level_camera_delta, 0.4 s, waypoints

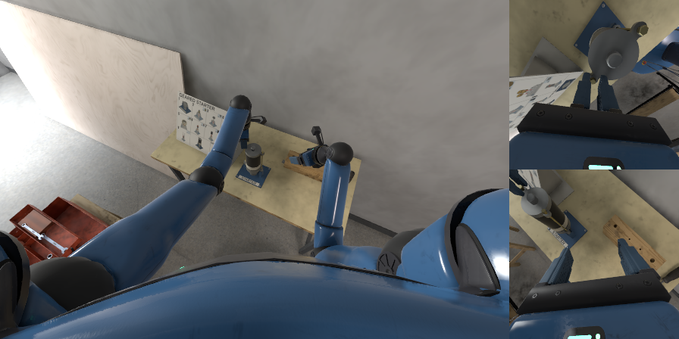R 196 630 442, -27 80 54, 88 -2 47, 80. L -50 681 544, 0 100 0, 6 0 -100, 17. Base. Camera 922, 0 86 51, 100 0 0

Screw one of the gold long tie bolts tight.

L500500500500468500483 B500500500
